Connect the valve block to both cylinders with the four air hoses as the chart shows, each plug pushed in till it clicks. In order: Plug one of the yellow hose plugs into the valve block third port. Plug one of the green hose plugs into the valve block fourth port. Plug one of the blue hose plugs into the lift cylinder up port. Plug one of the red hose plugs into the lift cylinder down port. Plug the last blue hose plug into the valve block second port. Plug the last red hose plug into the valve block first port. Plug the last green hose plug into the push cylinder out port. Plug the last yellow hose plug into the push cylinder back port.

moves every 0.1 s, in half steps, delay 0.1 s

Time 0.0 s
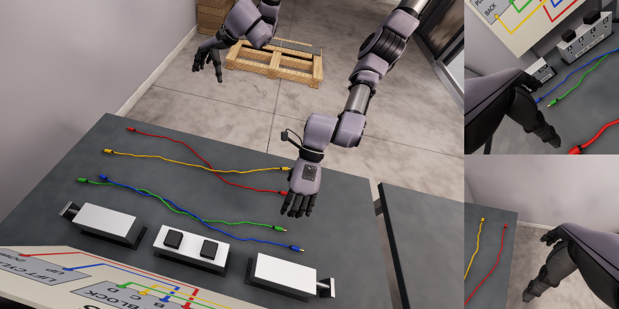C553 R490604419493597477423509564096t515488623i526605624m505606625r484606622l460602603e543587482 L559640322500600500524500597096t515512623i526395624m505394625r484394622l460398603e617564403

hold
Rm500498500
Rm500481499r501490501l500498501
Rm500456485r504458494l505476507
Rm500444462r505436467l511447495
Ri500499500m500457456r504447447l512439468
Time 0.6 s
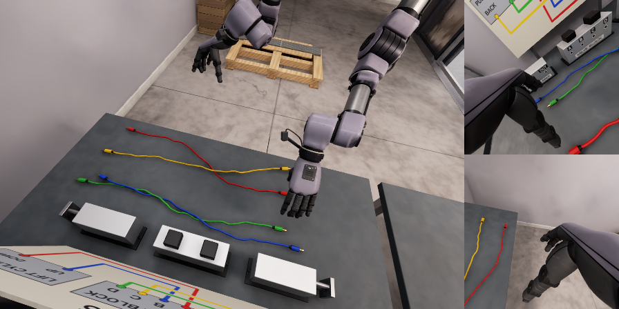C553 R490604419493597477423509564081t515488623i526605624m505563611r487565615l466577610e543587482 L559640322500600500524500597096t515512623i526395624m505394625r484394622l460398603e617564403

Rm500480467r501475456l508459453
Rm500495486r500495477l502487464
Ri500501500m500498493r500499493l499501484
Rm500500495r500500495l500501494
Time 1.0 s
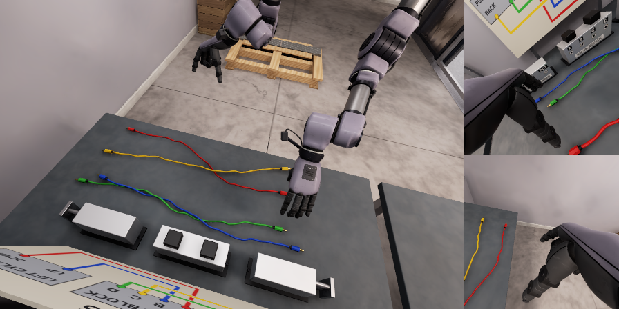C553 R490604419493597477423509564071t515488623i526604625m505543579r489539571l473537564e543587482 L559640322500600500524500597096t515512623i526395624m505394625r484394622l460398603e617564403

Rr500501496l500500496 Lm500502500
Lm500519499r501511501l500502501
Rl500500499 Lm500544485r504542494l505524507
Lm500556462r505564467l511553495
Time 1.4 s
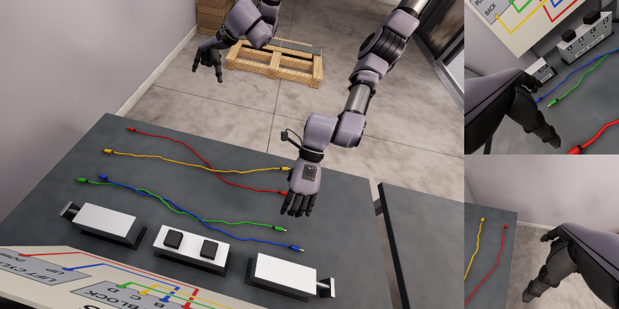C553 R490604419493597477423509564072t515488623i526605625m505543574r489540566l473537560e543587482 L559640322500600500524500597096t515512623i526395624m505405625r484400622l461399604e617564403

Li500501500m500543456r504553447l512561468
Lm500520467r501525456l508541453
Lm500505486r500504477l502513464
Lm500501493r500501493l499499484
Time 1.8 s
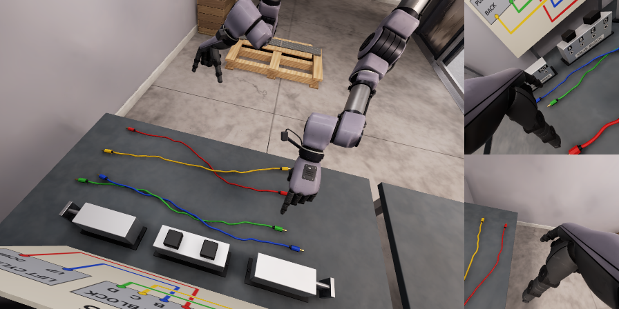C553 R490604419493597477423509564072t515488623i526605625m505543574r489540566l473537560e543587482 L559640322500600500524500597071t515512623i526396625m505457579r489460572l473464566e617564403

Ri500499500 Li500501501m500500495r500500495l500499494
R499498496502496501500t500503501i500496501 Lt500497501i499508501l500500496
R499494490505488503500t500507501i499493501 Lt500493501i499511501
R498490484508480506500t500510501i499491501 Lt500490501i499513500l500500499
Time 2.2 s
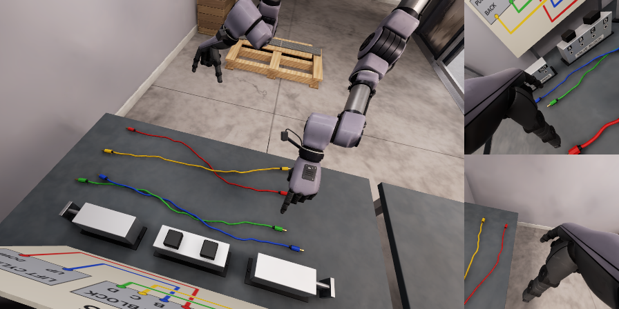C553 R490604418493597478422508562069t515489623i526603625m505543574r489540566l473537560e543587482 L559640322500600500524500597068t515511623i525401626m505457574r489460567l473463560e617564403

R496488480513472509500t500511500i499490500 Lt500489501i499511496
R496486478515468510500t500510498i499490497 Lt500490498i499511491
R498486478515468510500t500511493i499490493 Lt500489493i499510487
R496488480516466512500t500511489i499490489 Lt500489489i499509488
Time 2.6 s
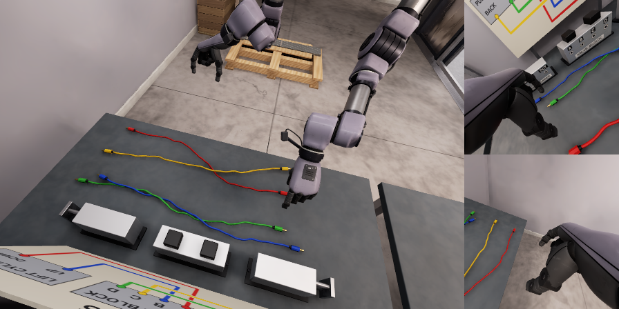C553 R489601414490599486411498545048t515503623i524589624m505543574r489540566l473537560e546587479 L559640322500600500524500597046t515497624i524417620m505457574r489460567l473463560e617564403

R497490482514466513500t500511486i499490487 Lt500489486i499509493
R498490484513466511500t500510490i499490490 Lt500490490i499510497
R498492484515468510500t500510495i499490495 Lt500490494i499510499
R498492484515466510500t500511498i499490498 Lt500490498i499506499
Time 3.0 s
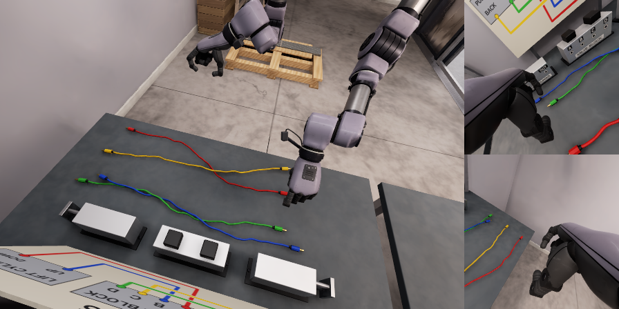C553 R488599411485599494403486520028t515517609i523575610m505543574r489540566l473537560e550587477 L559640322500600500524500597026t515483610i523429610m505457574r489460567l473463560e617564403

R499490484513466511500t500506500i499495500 Lt500494499i500504499
R498490486513466511500t500503500i499495500 Li500502500
R498490484515468510500i500497500 Lt500499500
R498490484515466510500 Lt500499500
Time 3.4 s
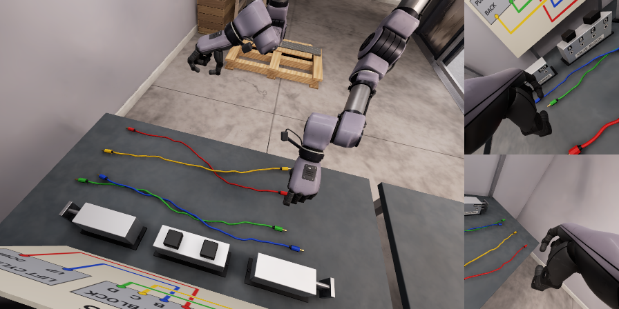C553 R487597408478598500403478494016t515524609i523567610m505543574r489540566l473537560e552587478 L559640322500600500524500597016t515476608i523434609m505457574r489460567l473463560e617564403

R498492484513466511500t500502500 Lt500497500
R498492486513466511500t500500499 Lt500499499i500502499r500500499
R498492486516466512500t501503498i500495498m500500499r500500499l500500499 Lt500495499i499506498m500500498r500500498l500500498
R498492486515468510500t500501500i500499500m500500501r500501500l500501500 Lt500500501i500501500m500500501r500499500l500499500
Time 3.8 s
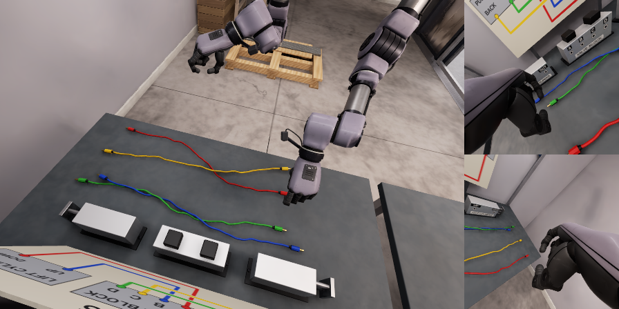C553 R486595404469595505410473468014t515525608i523565609m505543574r489540566l473537560e553587479 L559640322500600500524500597013t516474608i522436609m505457574r489460566l473463560e617564403

R500492485515466510500t500502500i500499500m500500501r500500499 Lt500497499i500502499m500500499r500500499l500500499
R498490484515466510500t500506499i500496499m500500498r500500498l500500498 Lt500500501i500496501m500500501r500500501l500500501
R498490484513466511500t500501500i500501500m500500499r500499500l500499500
R498490484513466511500i500502501m500500501r500500501
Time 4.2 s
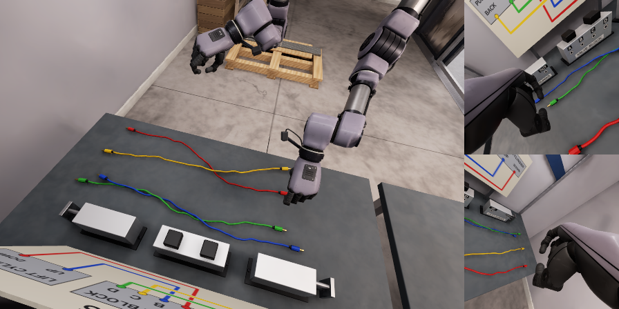C553 R486593401461592507423471443008t516529608i522562608m505544573r489540565l473538559e553586480 L559640322500600500524500597010t516471608i522437609m505457574r489460566l473462559e617564403

R499492484515466510500m500500501l500500501
R499490484515466510500m500500501
R497488482515466510500
R498490484515466510500
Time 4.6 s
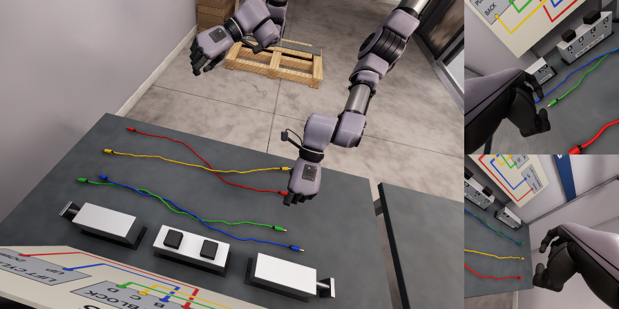C553 R485591398452587506442474423011t516528608i522565610m505543574r489540566l473537559e551587481 L559640322500600500524500597011t515472609i523435609m505457574r489460566l473462560e617564403

R499490482513466511500
R498488480513466511500
R498488478515466510500
R498488480513470509500
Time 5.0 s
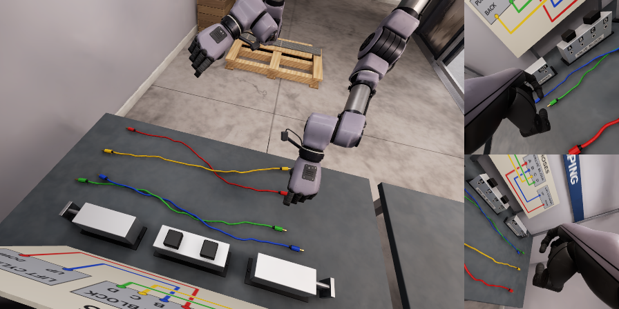C553 R484588394444583503465479409011t516528608i522565610m505543574r489540566l473538559e548587482 L559640322500600500524500597011t515472609i523435609m505457574r489460566l473462560e617564403

R499490482510476507500
R498492486508482506500
R499492488507486504500
R500494494505492503500 L500500500499500498500
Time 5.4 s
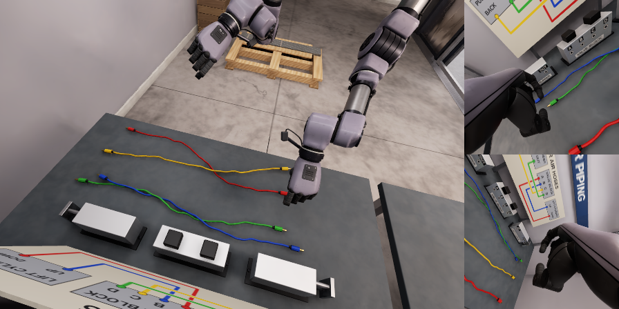C553 R484586390439579499482485403011t516528608i522565610m505543574r489540566l473538559e544587480 L559640322500600500524500597011t515472609i523435609m505457574r489460566l473462560e617564403

hold
R500500500
hold
hold
L502500499
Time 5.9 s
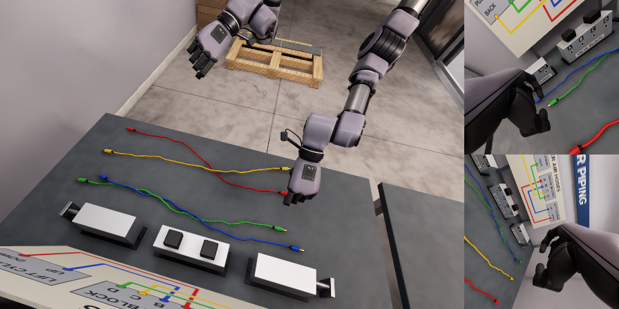C553 R484585389438579499484486402011t516528608i523565610m505543574r489540566l473538559e543587479 L559640322501600500524500597011t515472609i523435609m505457574r489460566l473462560e617564403

L507502496498500499500
L518506491493500496500
L533510484487500491500
L548512478484498488500
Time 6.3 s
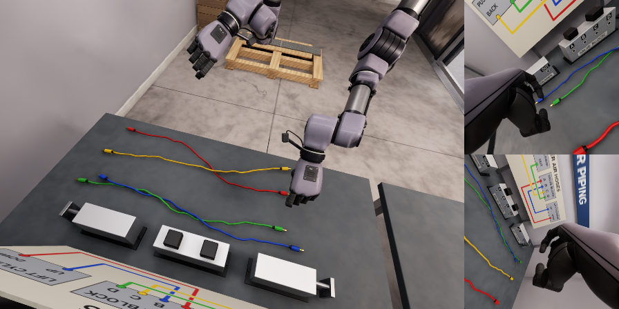C553 R484585389438579499484486402011t516528608i522565610m505543574r489540566l473538559e543587479 L561641320503600497524503597011t515472609i523435609m505457574r489460566l473462560e618565404

L561514472479500485500
L572514469474500482500
L582512466471502477500
L590510466468504474500
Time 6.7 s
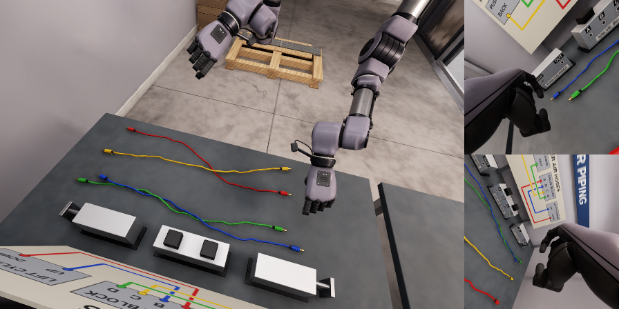C553 R484585389438579499484486402011t516528608i522565610m505543574r489540566l473538559e543587479 L575644314514597481525515596011t516472609i523435609m505457574r489460566l473462560e622569406

L601506467465508471500
L607500474464510467500
L610492477461514465500
L607484482461518463500
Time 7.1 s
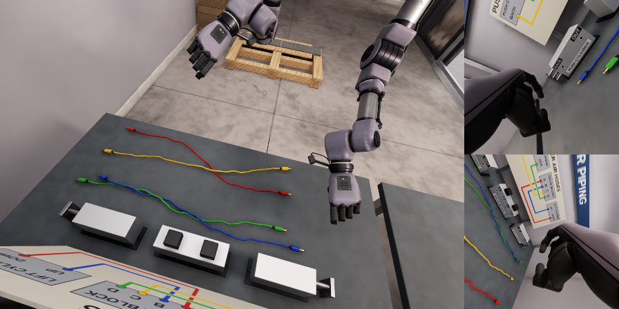C553 R484585389438579499484486402011t516528608i522565610m505543574r489540566l473538559e543587479 L598644306533583456536532587011t516472609i523435609m505457574r489460566l473462560e629575412

L593470484461520465500
L568448483459524474500
L536426481459530489500
L515418487464536498500
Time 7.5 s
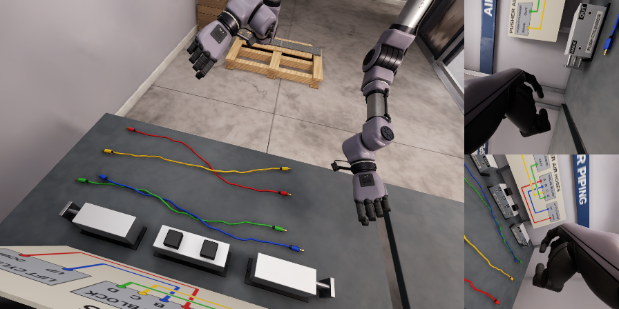C553 R484585389438579499484486402011t516528608i523565610m505543574r489540566l473538559e543587479 L615635301538559429558545568011t516472609i523435609m505457574r489460566l473462560e638581421

L506418498473540499500e529514536
L506430513484540496500
L509438524493540491500
L514450534505536488500
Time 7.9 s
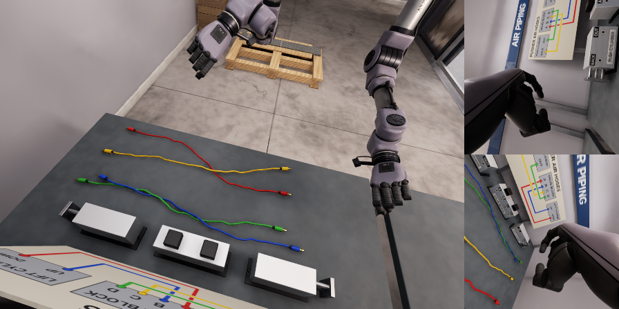C553 R484585389438579499484486402011t516528608i522565610m505543574r489540566l473538559e543587479 L616619301516545412575553541011t516472609i523435609m505457574r489460566l473462560e644584428

L521458536515528487500
L530466539524520489500
L541470540528508490500
L554472543532496489500
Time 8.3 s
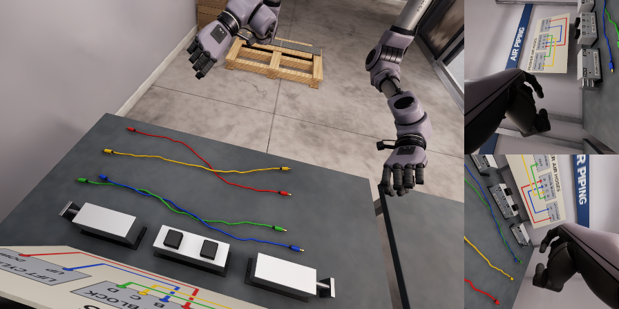C553 R484585389438579499484486402011t516528608i522565610m505543574r489540566l473538559e543587478 L622610311504558419586540532011t516472609i523435609m505457574r489460566l473462560e651586437

L569472545534484486500
L577472545532474487500
L583466545528466490500
L583462545523460492500
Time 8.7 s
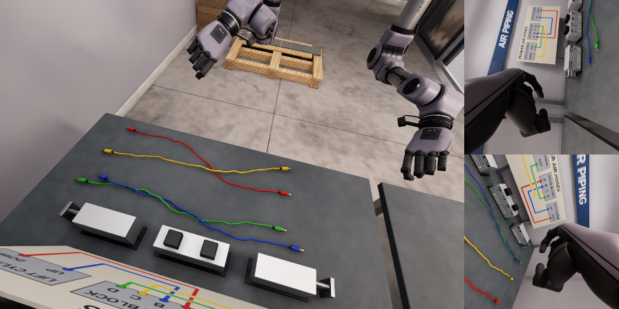C553 R484585389438579499484486402011t516528608i522565610m505543574r489540566l473538559e543587478 L636606320518573434583525550011t516472609i523435609m505457574r489460566l473462560e654587441

L586456548519456493500
L580456546513454494500
L575454545509454495500
L566456544506456498500
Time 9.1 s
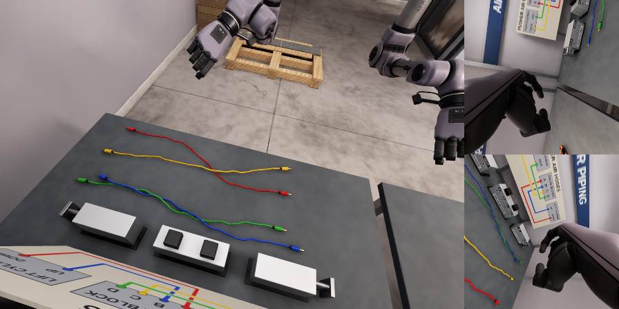C553 R484585389438579499484486402011t516528608i522565610m505543574r489540566l473538559e543587479 L655597331540579453563514576011t516472609i523435609m505457574r489460566l473462560e658587446

L557460540502460499500
L547464534500464500500
L537470529498470499500
L527478522498478499500
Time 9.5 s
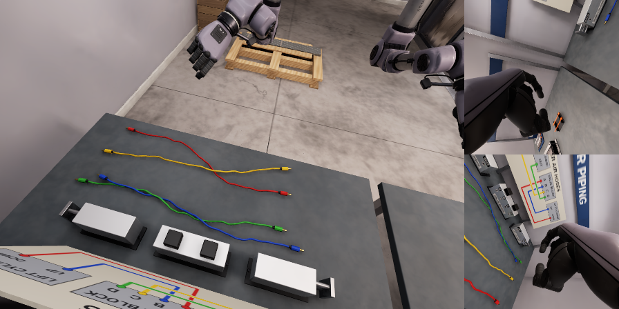C553 R484585389438579499484486402011t516528608i522565610m505543574r489540566l473538559e543587479 L667588340551579466540513591011t516472609i523435609m505457574r489460566l473462560e660587449

L517486516500486500500
L508494506500494500500
hold
hold
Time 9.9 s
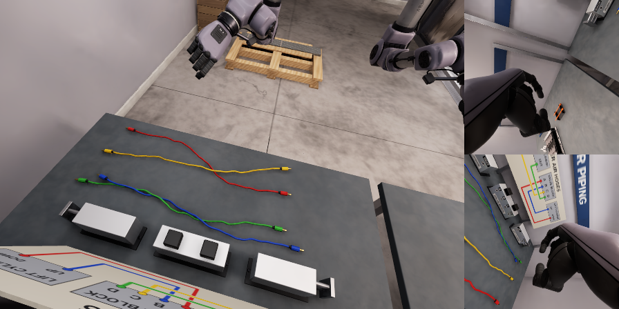C553 R484585389438579499484486402011t516528608i523565610m505543574r489540566l473538559e543587478 L670586343554579470532514594011t516472609i523435609m505457574r489460566l473462560e660587450

L500500500
hold
B502498500
B510493500
B521485500
